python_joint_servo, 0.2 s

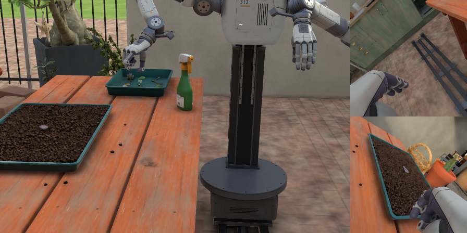R joints -14 117 -19 126 24 -52 118, 464 -491 146, 21 -15 -97, 78 -57 26, 18, tips 17 24 106, 17 70 107, 6 43 74, -10 40 66, -21 39 59. L joints 68 32 -55 106 43 -97 55, 594 123 225, 0 0 -100, -100 0 0, 96, tips 15 12 123, 21 -106 124, 4 -106 125, -13 -107 122, -28 -104 102. Torso joints 641. Base. Camera 2286 -183 594, -94 -7 -33, -8 100 0
right.servo_j([-0.248, 2.037, -0.327, 2.208, 0.419, -0.909, 2.063])
right.gripper.move(0.018)
right.move_thumb(0.017, 0.024, 0.106)
right.move_index(0.017, 0.070, 0.107)
right.move_middle(0.006, 0.043, 0.074)
right.move_ring(-0.010, 0.040, 0.066)
right.move_little(-0.021, 0.039, 0.059)
left.servo_j([1.184, 0.555, -0.953, 1.844, 0.755, -1.698, 0.956])
left.gripper.move(0.096)
left.move_thumb(0.015, 0.012, 0.123)
left.move_index(0.021, -0.106, 0.124)
left.move_middle(0.004, -0.106, 0.125)
left.move_ring(-0.013, -0.107, 0.122)
left.move_little(-0.028, -0.104, 0.102)
torso.move(0.641)
base.move(0.000, 0.000, 0.000)

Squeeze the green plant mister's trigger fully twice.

right.servo_j([-0.250, 2.037, -0.325, 2.206, 0.420, -0.909, 2.062])
right.move_middle(0.006, 0.043, 0.073)
right.move_ring(-0.010, 0.040, 0.065)
right.move_little(-0.022, 0.039, 0.059)
left.servo_j([1.184, 0.554, -0.954, 1.842, 0.755, -1.698, 0.954])
base.move(-0.001, 0.000, 0.001)
